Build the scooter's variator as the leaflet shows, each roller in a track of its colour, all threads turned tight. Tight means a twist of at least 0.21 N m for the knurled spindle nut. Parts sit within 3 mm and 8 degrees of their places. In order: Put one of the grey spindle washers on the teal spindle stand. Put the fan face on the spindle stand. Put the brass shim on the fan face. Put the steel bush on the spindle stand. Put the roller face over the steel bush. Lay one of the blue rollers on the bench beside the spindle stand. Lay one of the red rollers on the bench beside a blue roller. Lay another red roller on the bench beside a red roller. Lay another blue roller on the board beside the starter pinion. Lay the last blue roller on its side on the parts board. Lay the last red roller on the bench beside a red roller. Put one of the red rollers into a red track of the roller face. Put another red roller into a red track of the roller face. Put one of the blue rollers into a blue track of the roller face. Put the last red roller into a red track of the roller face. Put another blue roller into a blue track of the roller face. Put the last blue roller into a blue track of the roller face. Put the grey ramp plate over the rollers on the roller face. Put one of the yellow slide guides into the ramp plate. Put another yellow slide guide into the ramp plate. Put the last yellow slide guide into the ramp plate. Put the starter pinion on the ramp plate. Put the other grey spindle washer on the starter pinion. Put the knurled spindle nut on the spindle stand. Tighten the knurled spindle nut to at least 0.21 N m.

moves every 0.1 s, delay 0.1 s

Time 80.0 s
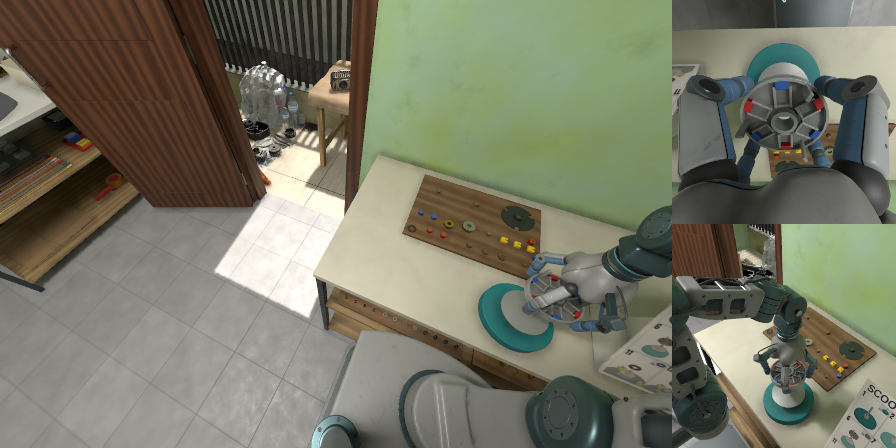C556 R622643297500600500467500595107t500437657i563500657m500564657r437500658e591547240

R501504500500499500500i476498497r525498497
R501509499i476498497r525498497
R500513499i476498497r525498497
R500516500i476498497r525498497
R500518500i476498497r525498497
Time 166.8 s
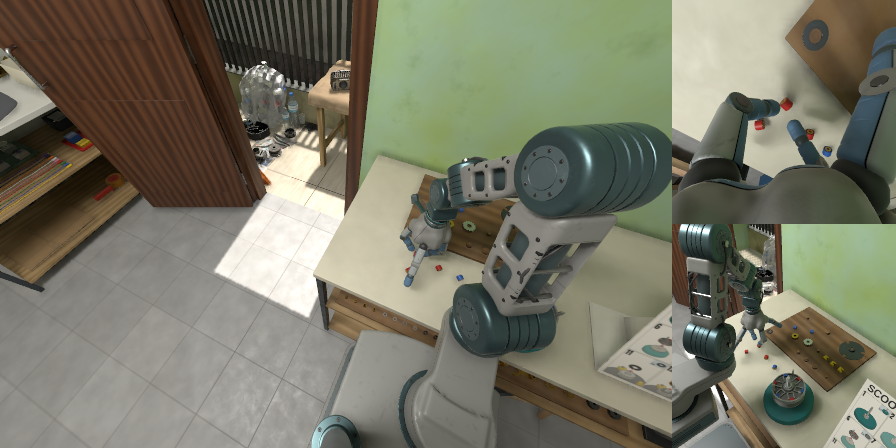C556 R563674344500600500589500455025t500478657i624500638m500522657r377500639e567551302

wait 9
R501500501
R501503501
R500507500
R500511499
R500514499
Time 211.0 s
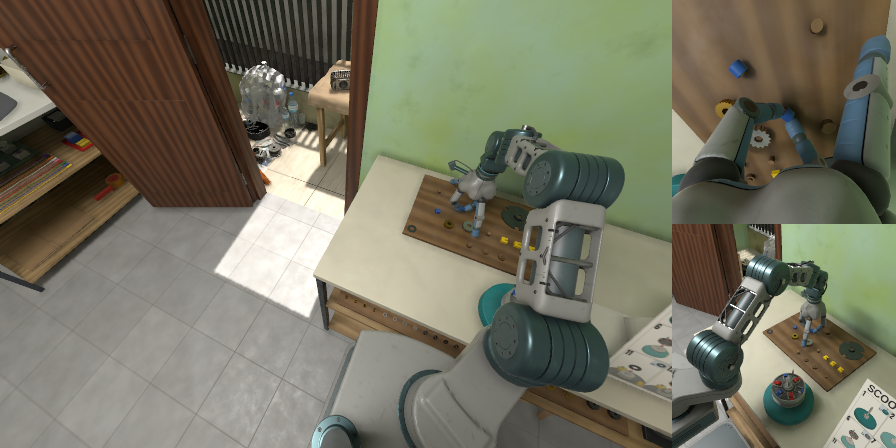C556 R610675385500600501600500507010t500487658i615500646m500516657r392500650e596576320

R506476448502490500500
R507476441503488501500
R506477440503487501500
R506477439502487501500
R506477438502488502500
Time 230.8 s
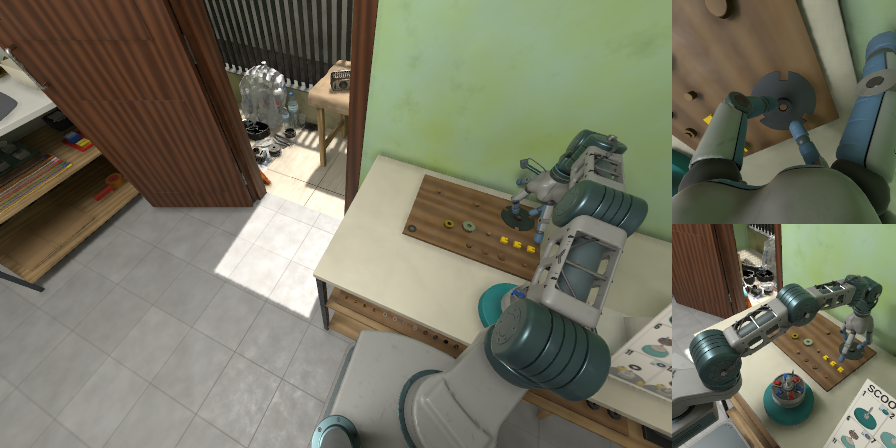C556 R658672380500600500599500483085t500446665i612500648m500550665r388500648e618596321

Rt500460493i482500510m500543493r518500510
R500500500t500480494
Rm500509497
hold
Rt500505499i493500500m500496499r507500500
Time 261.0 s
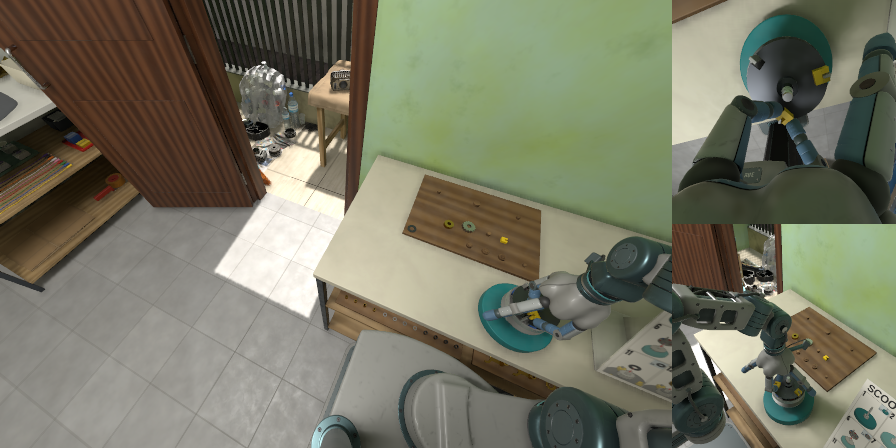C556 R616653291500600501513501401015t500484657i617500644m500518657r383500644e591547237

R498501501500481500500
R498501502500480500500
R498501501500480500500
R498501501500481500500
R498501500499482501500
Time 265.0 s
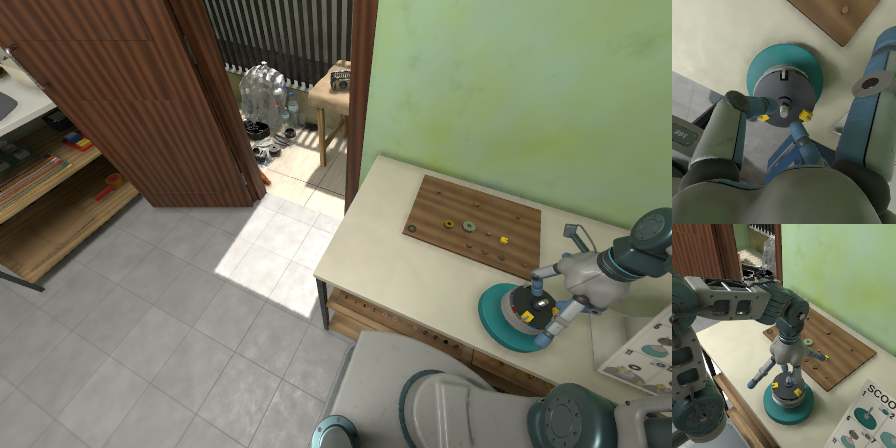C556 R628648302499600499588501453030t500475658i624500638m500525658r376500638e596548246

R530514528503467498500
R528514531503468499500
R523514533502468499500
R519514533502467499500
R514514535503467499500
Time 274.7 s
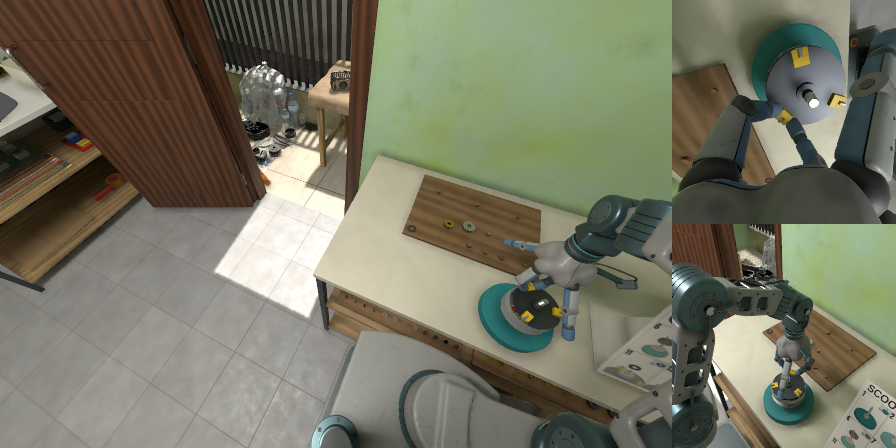C556 R621654308500600494401500489015t500483658i621500641m500517658r379500641e598553255

hold
R500502500
hold
hold
hold
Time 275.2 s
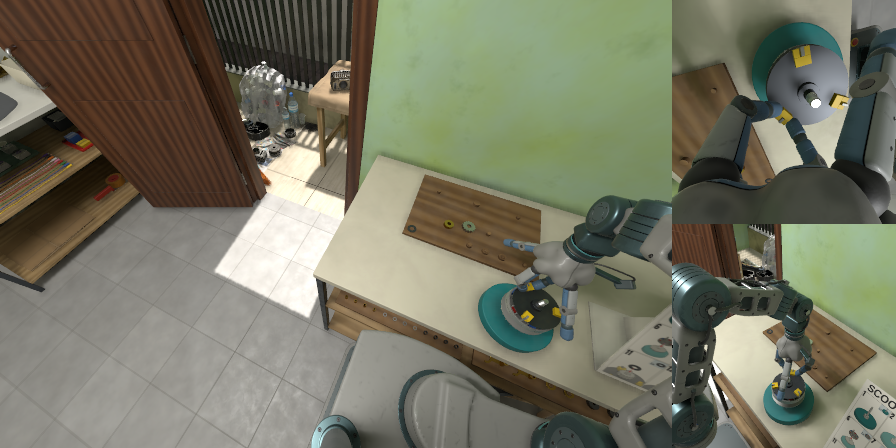C556 R621655309500600493401500489015t500483658i621500641m500517658r379500641e598553255

Ri499500501m500498499r501500501
Rt500501500i499500500m500499500r501500500
Rt500499500m500501500
R500499499t500497500m500503500
Rt500495500m500505500r499500499
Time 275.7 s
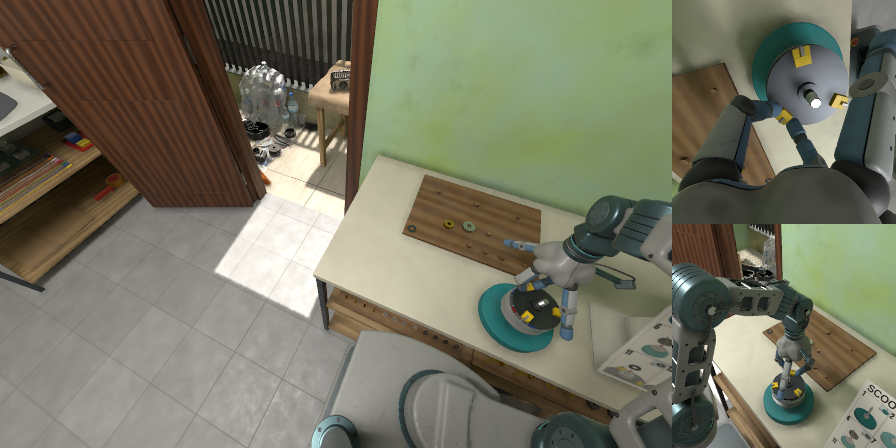C556 R621655308500600493401500489019t500481658i620500641m500519658r380500641e598553255

R500500500
Ri502500498r498500498
Ri503500498r498500498
hold
hold
R502500499503501505500
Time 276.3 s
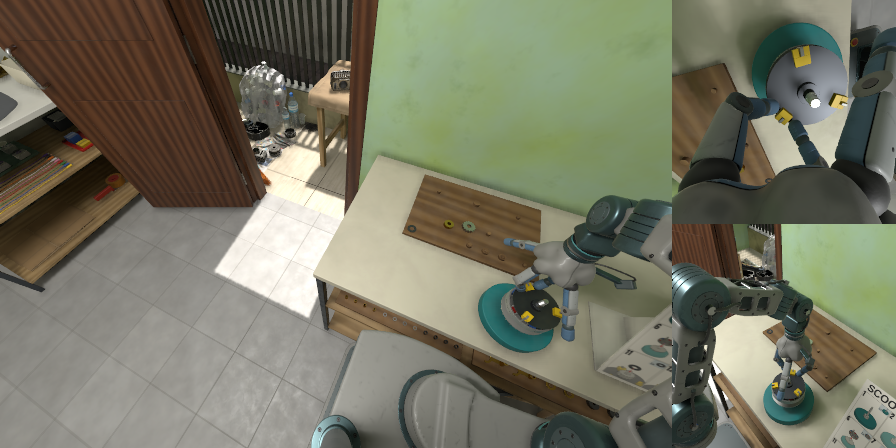C556 R621655309500600493401500489026t500478658i623500639m500522658r377500639e598553255

R503500499506502508500
R504500498505501507500
hold
R500501501m500500499
hold
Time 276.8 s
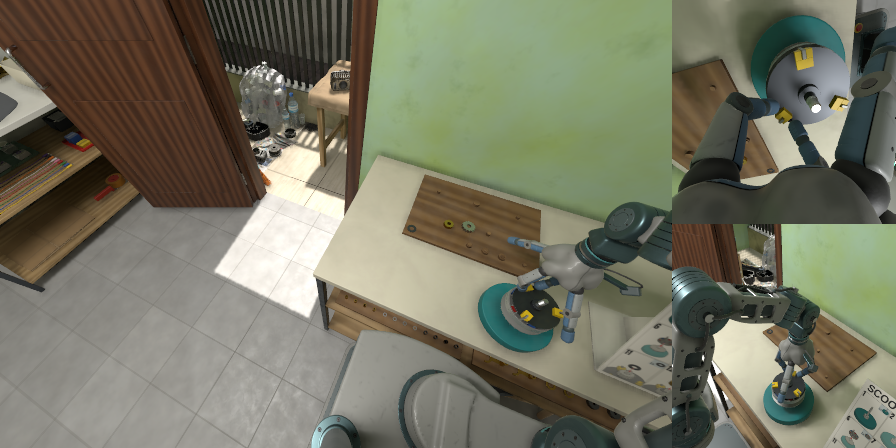C556 R622655308492600499401492490025t500478658i623500639m500522658r377500639e601553253

R500501500
Rt500499500
hold
Rt500505500i501500499m500496500r499500499
Rt500505500
Rt500505500m500496500
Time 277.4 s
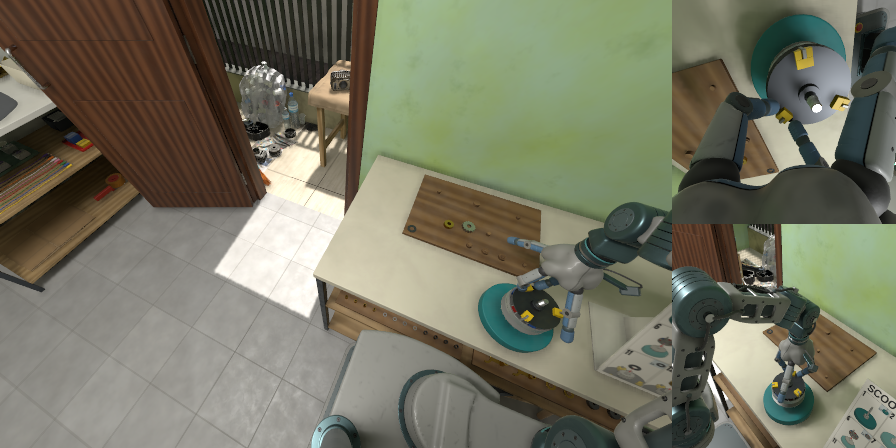C556 R622655308492600499401492490021t500481658i623500639m500521657r377500639e601554253

Rt500505500m500495500
Rt500505500m500495500
Rt500503500m500501500
Rt500501499i499500501m500497498r501500502
Rt500500499r503500503
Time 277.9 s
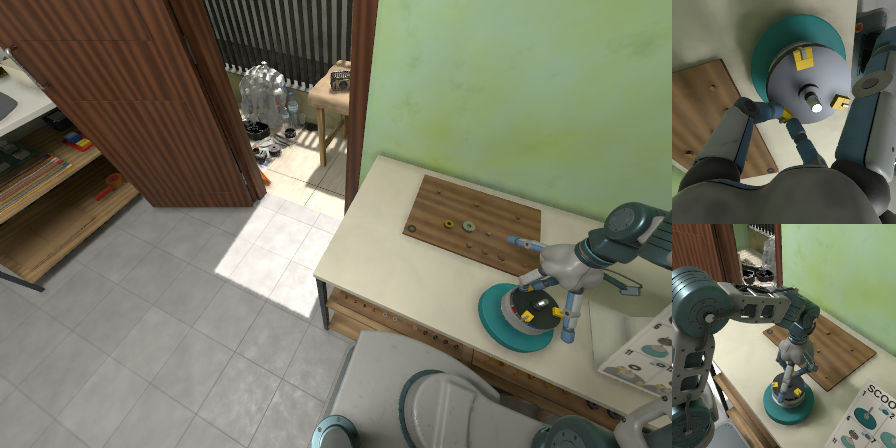C556 R622655308492600499401492490014t500486658i624500638m500519658r376500638e601554253

Ri498500502r504500504
Ri498500502m500497499r503500502
hold
hold
R500499500m500499500
Ri501500499m500500499
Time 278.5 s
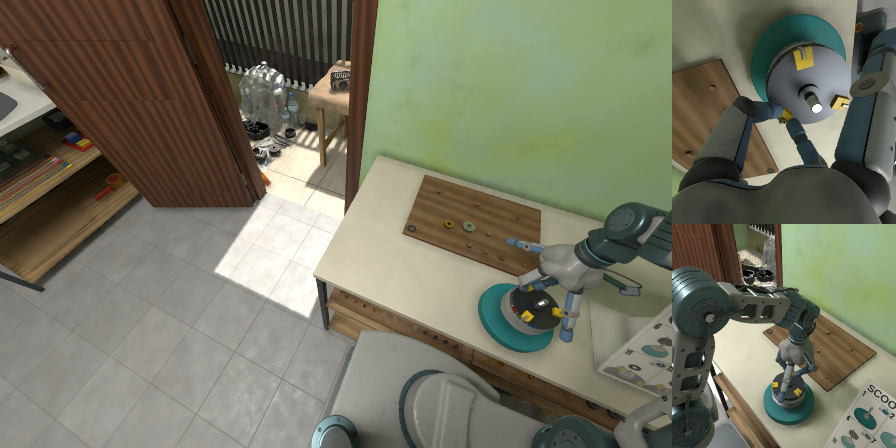C556 R622655308492600499401492490014t500485657i621500641m500518658r380500642e601553253

Rt500498500m500502500
Rt500495500m500504500
Rt500495500m500504500
R500499500500501499500m500502500
R498499500500501495500t500498500
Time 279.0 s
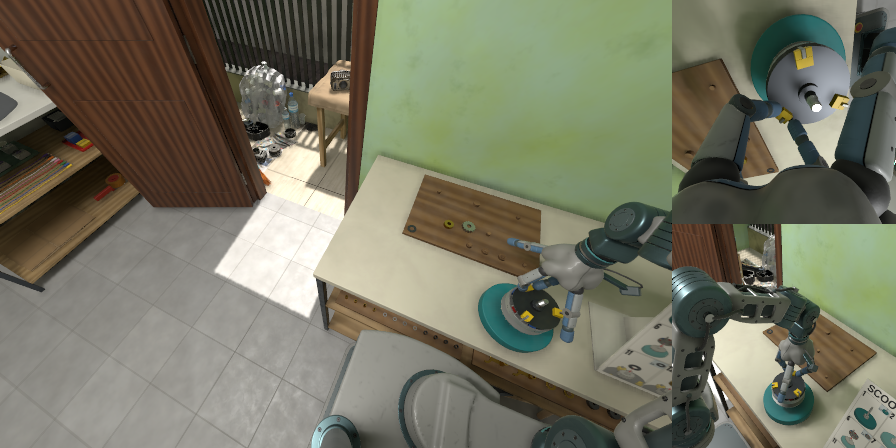C556 R622655308492600499401492490022t500481657i622500640m500522658r380500642e601553252

R497499501501500492500t500498500r499500499
R497498501501499494500i501500499r498500498
R499499500r497500497
Ri501500499
Ri501500499r498500498
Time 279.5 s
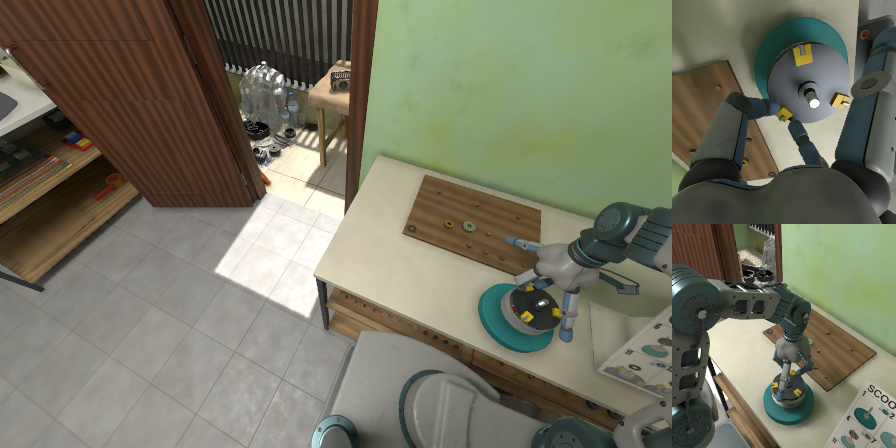C556 R621654309500600500401500490025t500478657i623500639m500522658r377500639e598552251

hold
hold
R500492500t500488500m500512500
R499485503500502500500t500485500m500515500
R497484516500507500500
R495490532500513500500m500506500
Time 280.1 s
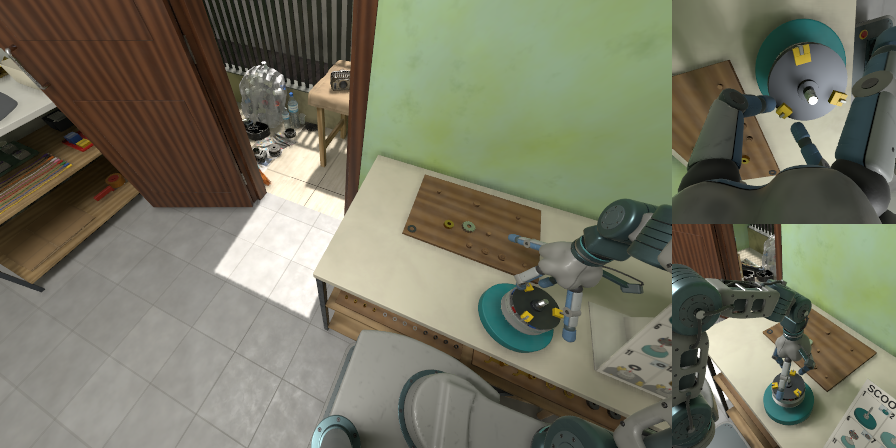C556 R621649311500600501400500494051t500465657i624500638m500534658r376500639e597552252

R493503548499518500500
R491515557499522500500
R490522561500524500500
R490522562501525499500e503524554
R490522561501525499500
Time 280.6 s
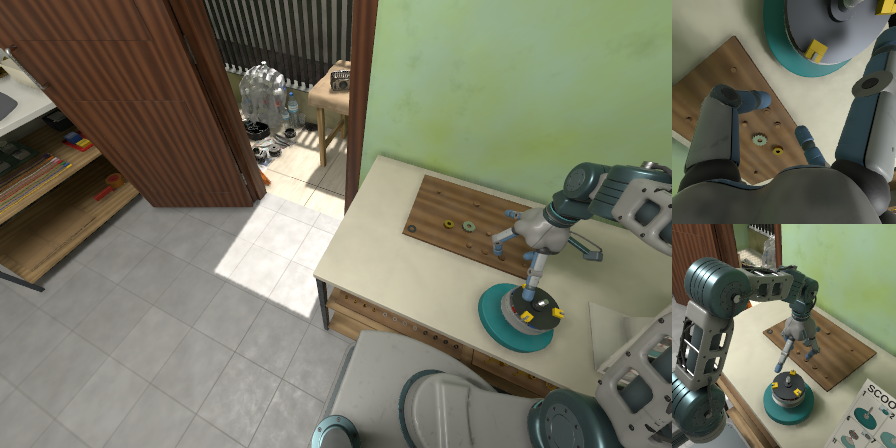C556 R616656340500600499406500533054t500463657i624500638m500536658r376500639e600560277

R491522560501524500500
R492521557501522500500
R493519549501520499500
R494519537501515499500
R496519525501510500500
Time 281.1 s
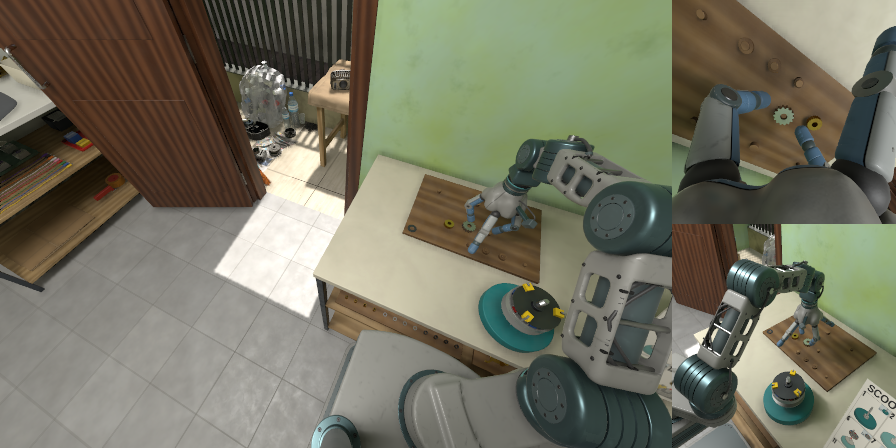C556 R612665365500600499423501564054t500463657i624500638m500536658r376500639e600572302

R499516513501505500500
R500512504
R500506500
R500502500501500500500
hold
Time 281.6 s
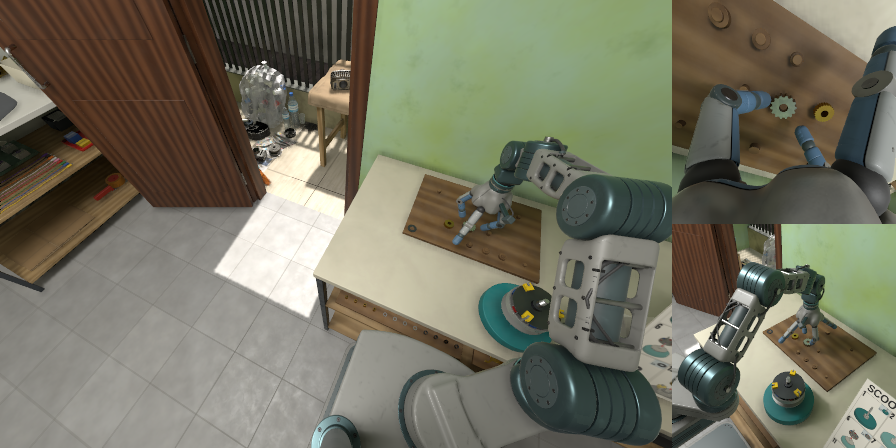C556 R612672370500600500428500569054t500463657i624500638m500536658r376500639e600575306

hold
R500500499
hold
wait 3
R500505500
R500510500
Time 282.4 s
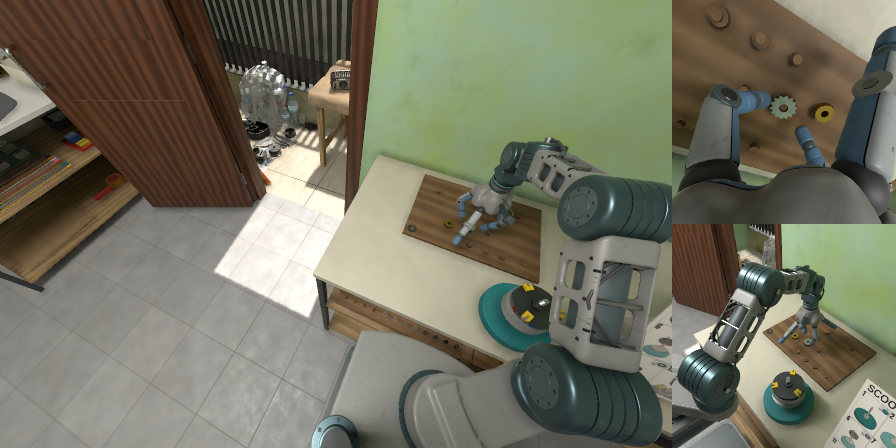C556 R612673370500600500428500569054t500463657i624500638m500536658r376500639e600576306

R500513500
R501513500
R500511499e501507500
R500508500
hold
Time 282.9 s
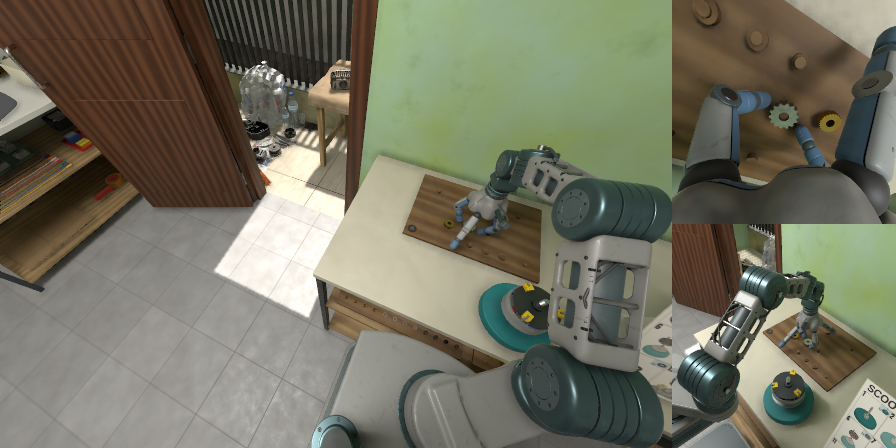C556 R612679370500600500428500569054t500463657i624500638m500536658r376500639e600579308

R500501501
hold
hold
Rt500505500m500495500
hold
Rt500505500m500495500
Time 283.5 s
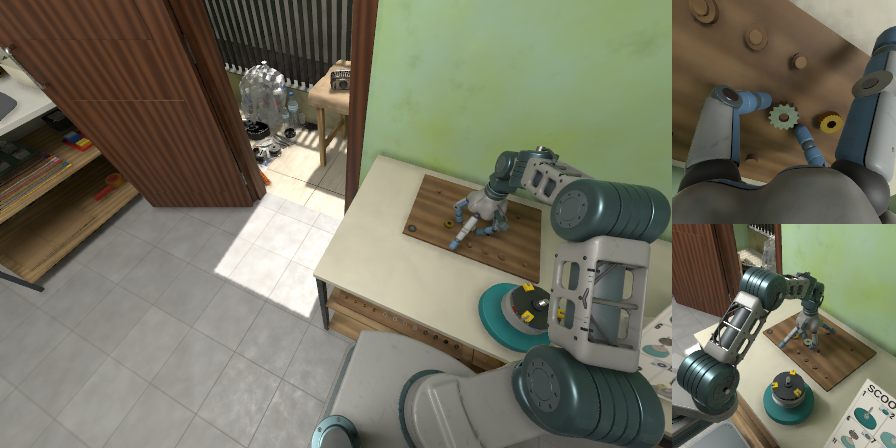C556 R612679370500600500428500569046t500468657i624500638m500532658r376500639e600579308

Rt500505500m500495500
Rt500505500m500495500
Rt500505500m500495500
Rt500500501m500495500
Rt500502499m500496498
Rt500505497i498500502m500492496r502500502
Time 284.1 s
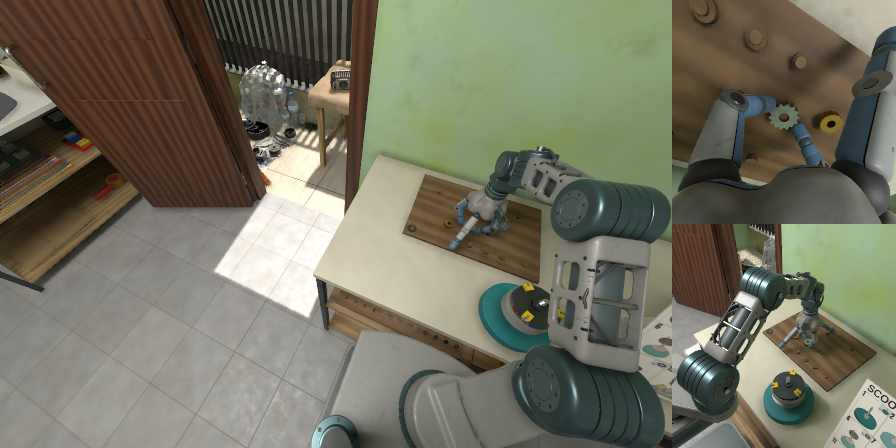C556 R612679370500600500428500569037t500472658i624500638m500528658r376500639e601579308

Rt500507497i493500506m500491496r507500506
Ri493500506m500490496r507500506
Ri493500506r507500506
Ri493500505r507500505
Ri493500505r507500505
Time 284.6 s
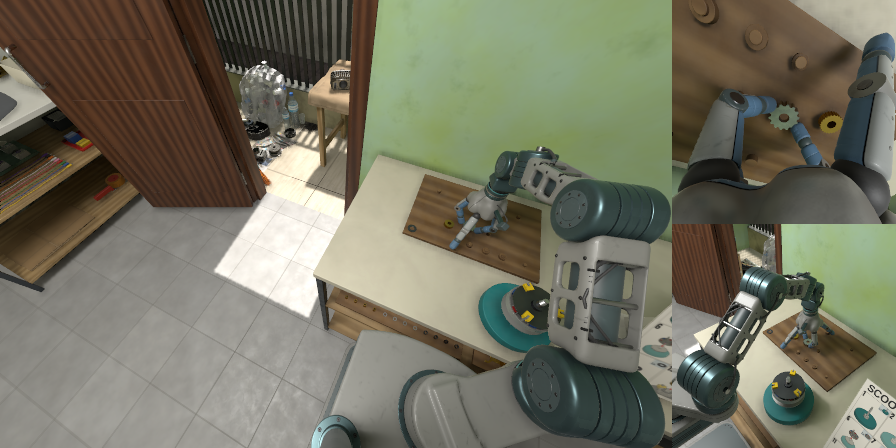C556 R612679370500600500428500569035t500473657i615500646m500527657r385500646e600579308

Ri493500505r507500505
Ri493500505r507500505
R500496500
R500490500i498500501r502500501
R500479499i502500499r498500499
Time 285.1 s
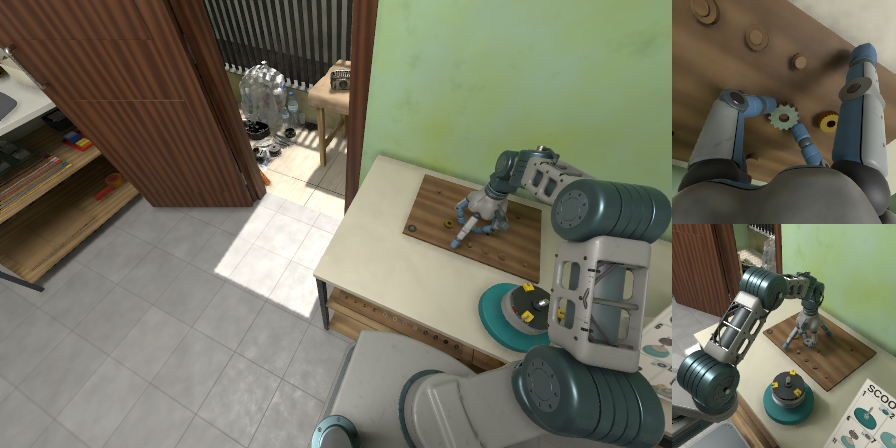C556 R612677370500600500428500569035t500473657i606500652m500527657r394500652e600578307

R500467498
R502463489i499500500
R504465473i500500499
R506470458i499500500r499500499
R508474448i495500503
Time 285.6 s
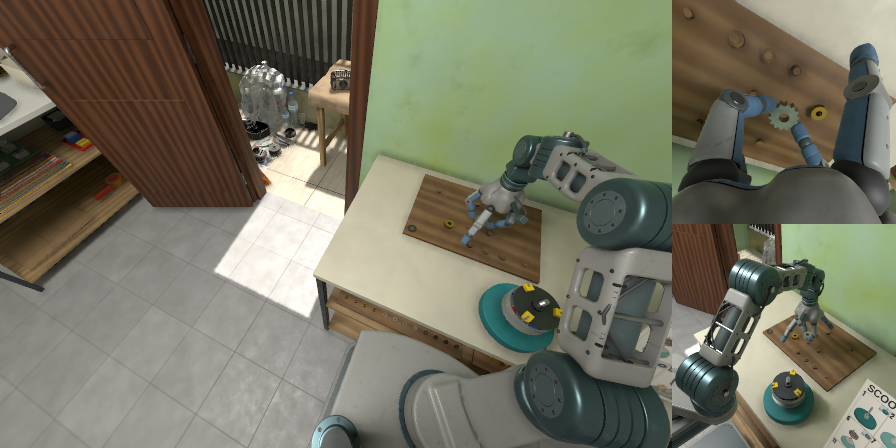C556 R614659357500600501428500569035t500473657i607500651m500527657r391500651e600567295

R508479444i492500504
R509480442
R509480441
R508480441i497500502
R508480441
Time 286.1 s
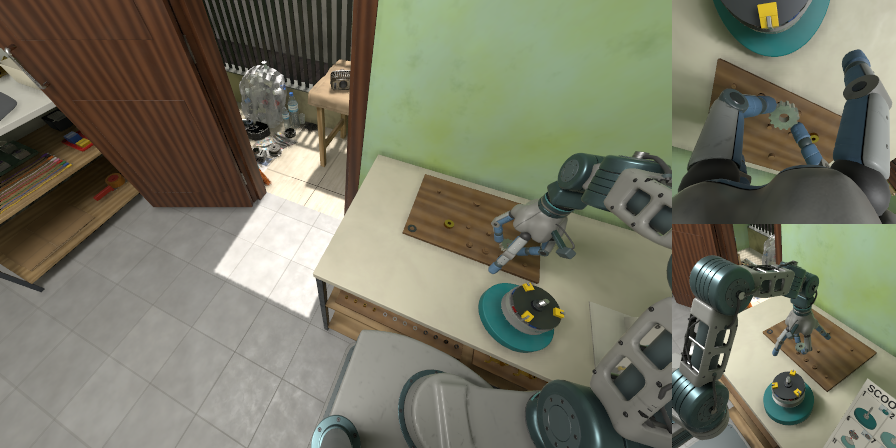C556 R618648327500600501428500569035t500473657i599500655m500527657r391500650e599554266

R509480442
R509481445
R507484449
R506490458i501500499
R505498468
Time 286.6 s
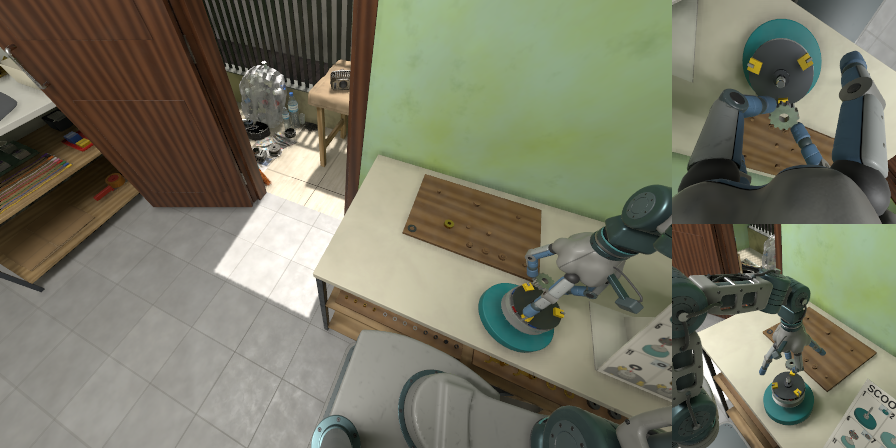C556 R622641303500600501428499569035t500473657i598500656m500527657r391500650e594548241

R503505480
R501508491i499500500
R500507499
hold
hold
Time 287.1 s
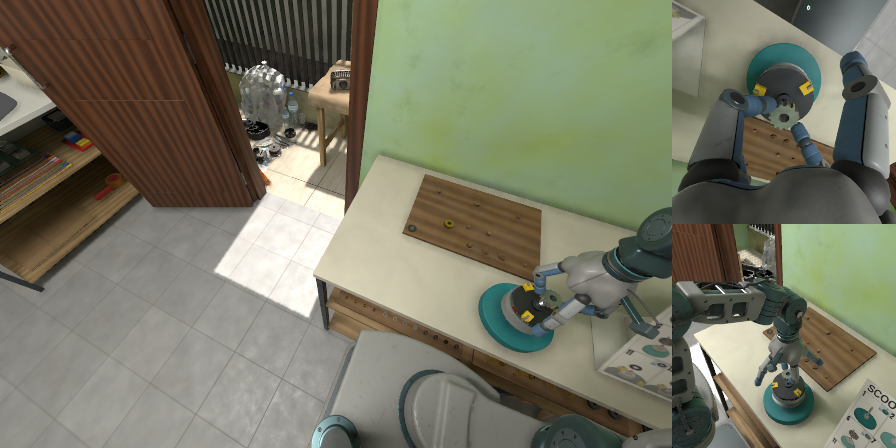C556 R623644297500600500428500569035t500473657i597500656m500527657r391500650e593548238

hold
R500500500
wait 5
R500503500
R500507500
R500510500
R500511500
